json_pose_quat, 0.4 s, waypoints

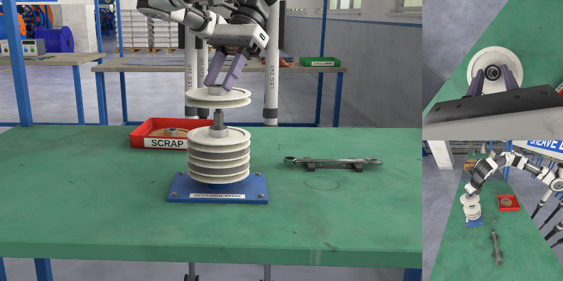R 870 45 227, 47 -35 -81, -60 -80 0, 39. Base. Camera 1656 139 358, -94 -13 -30, -14 99 -1
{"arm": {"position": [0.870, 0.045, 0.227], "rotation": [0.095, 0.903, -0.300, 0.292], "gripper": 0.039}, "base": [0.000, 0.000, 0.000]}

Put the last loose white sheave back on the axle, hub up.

{"arm": {"position": [0.869, 0.045, 0.212], "gripper": 0.000}}
